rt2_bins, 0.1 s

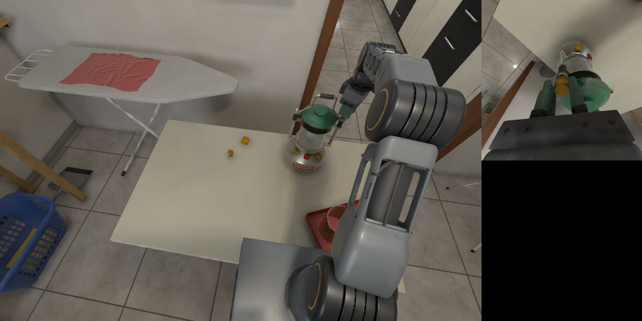R 615 -92 290, 0 0 -100, -84 54 0, 25. Base. Camera 11 177 812, 56 8 -83, 15 -99 0

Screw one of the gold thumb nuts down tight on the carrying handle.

0 128 128 128 128 128 112 255 128 128 128
